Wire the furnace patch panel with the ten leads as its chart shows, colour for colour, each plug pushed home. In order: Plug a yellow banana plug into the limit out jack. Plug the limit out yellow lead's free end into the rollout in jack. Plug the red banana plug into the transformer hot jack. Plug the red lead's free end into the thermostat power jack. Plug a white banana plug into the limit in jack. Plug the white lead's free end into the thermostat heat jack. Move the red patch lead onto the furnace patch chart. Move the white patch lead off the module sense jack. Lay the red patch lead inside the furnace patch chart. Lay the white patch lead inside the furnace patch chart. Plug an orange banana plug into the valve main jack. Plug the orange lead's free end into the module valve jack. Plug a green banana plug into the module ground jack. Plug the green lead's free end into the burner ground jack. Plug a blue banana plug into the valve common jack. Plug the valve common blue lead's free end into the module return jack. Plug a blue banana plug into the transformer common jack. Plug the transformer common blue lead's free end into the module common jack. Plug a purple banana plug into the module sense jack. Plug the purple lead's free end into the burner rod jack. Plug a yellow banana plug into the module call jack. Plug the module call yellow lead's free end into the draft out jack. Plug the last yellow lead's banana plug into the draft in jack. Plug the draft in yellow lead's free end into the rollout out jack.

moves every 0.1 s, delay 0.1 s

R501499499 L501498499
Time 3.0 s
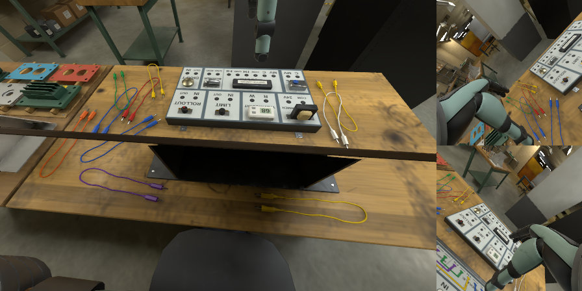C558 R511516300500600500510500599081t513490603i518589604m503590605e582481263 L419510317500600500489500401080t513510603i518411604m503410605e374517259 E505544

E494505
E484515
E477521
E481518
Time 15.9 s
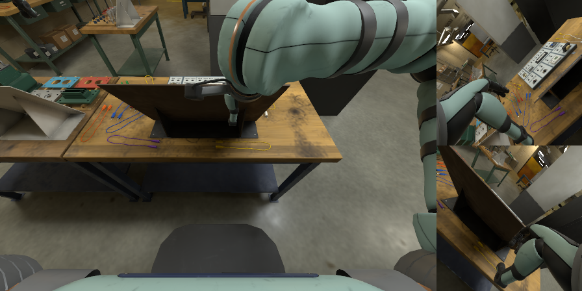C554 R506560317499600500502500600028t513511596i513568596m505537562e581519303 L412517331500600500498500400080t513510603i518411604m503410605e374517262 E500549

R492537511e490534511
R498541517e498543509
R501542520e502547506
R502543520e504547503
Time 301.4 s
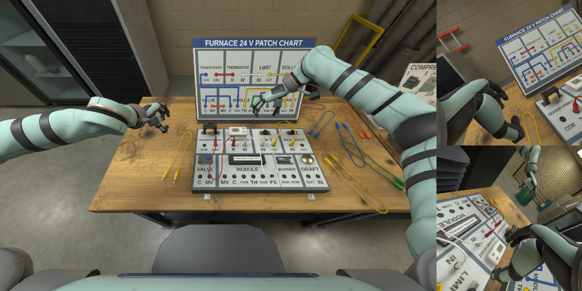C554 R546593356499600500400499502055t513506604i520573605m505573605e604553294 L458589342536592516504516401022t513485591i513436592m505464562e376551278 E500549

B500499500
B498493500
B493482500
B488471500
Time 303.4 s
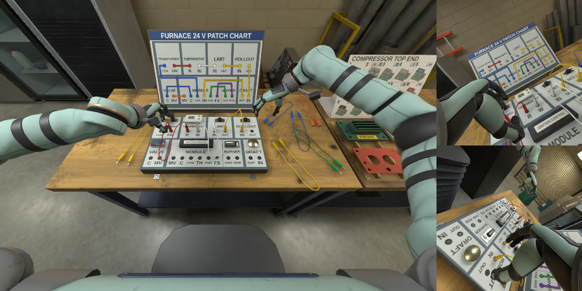C554 R546593356500600500400500502055t513506604i520573605m505573605e605553294 L458589342536592516504516401022t513485591i513436592m505464562e377551278 E500549

hold
hold
hold
Lt500499500i500501500
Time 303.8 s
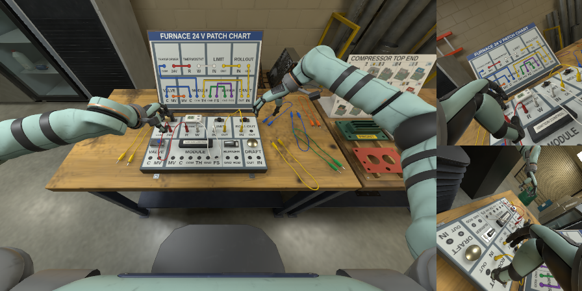C554 R546593356500600500400500502055t513506604i520573605m505573605e604553294 L458589342536592516504516401022t513485591i513436592m505464562e376551278 E500549

L498502496499500502500t501495500i501505500
L496507493498500504500
L492514490497501507500i501505500
L487522486495501511500t500498500i500503500
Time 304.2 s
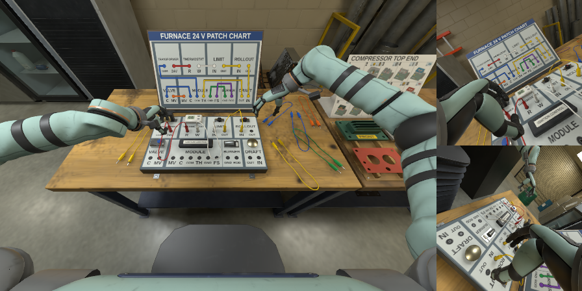C554 R546593356500600500400500502055t513506604i520573605m505573605e604553294 L456592340532594514503514401017t514481591i514440592m505464562e376551277 E500549

L483528483494501513500t500498500
L482531481493501515500t500499500
L483529482493501514500t500500499i501503499m500500499
L486525484494501512500t500500499i500501500m500499500
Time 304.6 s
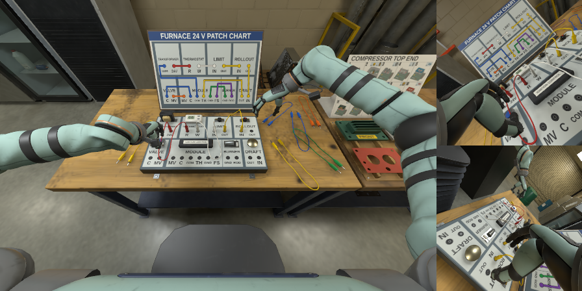C554 R546593356500600500400500502055t513506604i520573605m505573605e604553294 L448605333512599505499505400013t514479591i514443591m505464562e375552276 E500549

L490517488496500509500t500499499i500502499
L494509493498500506500t500499500i500499500
L498504496
Li500499501
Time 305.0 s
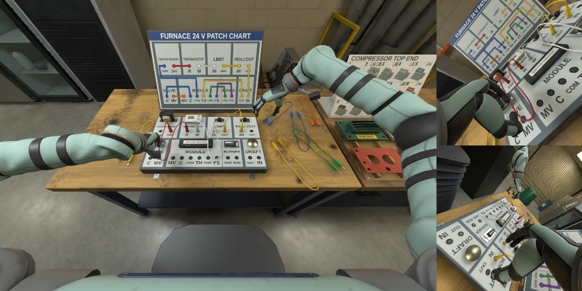C554 R546593356500600500400500502055t513506604i520573605m505573605e604553294 L444612329500600500498500400012t514478590i515444591m505463562e375555276 E500549

hold
hold
L499507500t500499500i500501500
L499516500
L499522500
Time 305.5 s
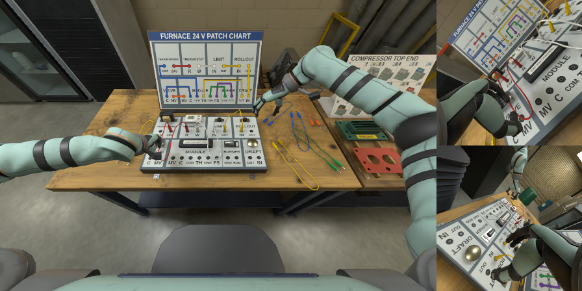C554 R546593356500600500400500502055t513506604i520573605m505573605e604553294 L444615329500600500498500400012t514478590i515443592m505463562e375556276 E500549

L498525500
L499521500500500500500
L500515499
L500513499
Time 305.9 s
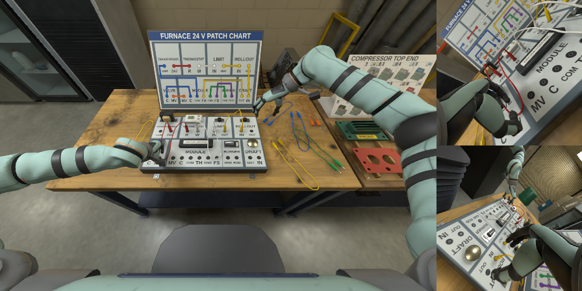C554 R546593356500600500400500502055t513506604i520573605m505573605e604553294 L443625329500600500498500400011t514477590i515444592m505463562e376562275 E500549

L500512499
L500509499
L500506499
hold
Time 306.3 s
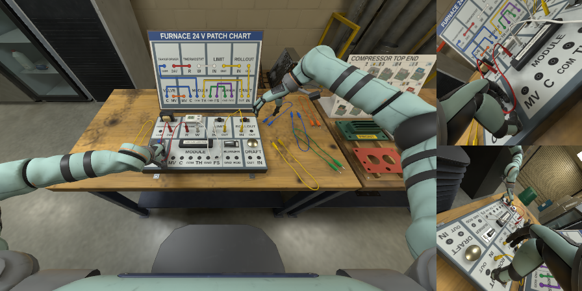C554 R546593356500600500400500502055t513506604i520573605m505573605e604553294 L443631329500600500499500400011t514477590i515444592m505463562e377566275 E500549

hold
Lt500498500i500503500
Lt500496500i500505500
hold
Lt500497500i500505500
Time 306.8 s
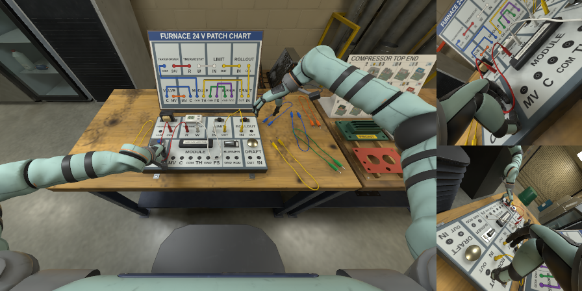C554 R546593356500600500400500502055t513506604i520573605m505573605e604553294 L443631329500600500499500400008t514475590i515447592m505463562e377567275 E500549

Lt500498500i500505500
Lt500498500i500505500
Lt500498500i501505500
Lt500498500i501505500
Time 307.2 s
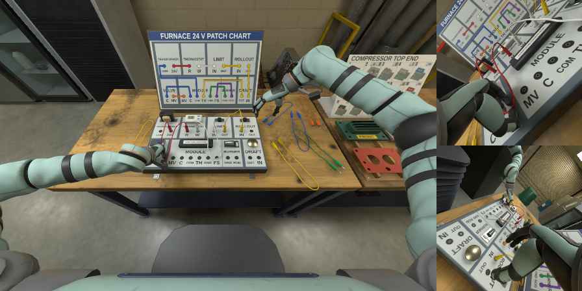C554 R546593356500600500400500502055t513506604i520573605m505573605e604553294 L443631329500600500499500400002t514472590i515452592m505463562e377567275 E500549

Lt500497500i501505499
Lt500496500i500505499
Lt500496500i500505499
Lt500495500
Lt500497500i500502499
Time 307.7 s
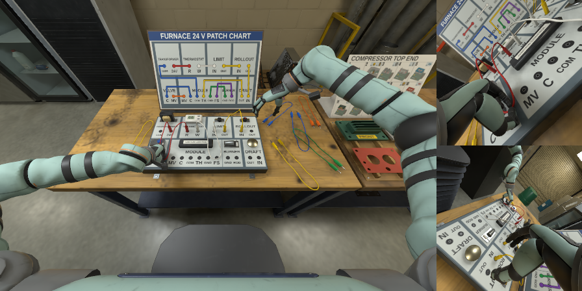C554 R546593356500600500400500502055t513506604i520573605m505573605e604553294 L443631329500600500499500400000t514470591i516457593m505463562e377567275 E500549

Lt500496498i501504497
Lt501493496i502507495m500500497
Lt501491495i502509494
hold
L500499499m500500497
hold
Lm500500497
Lm500500497
hold
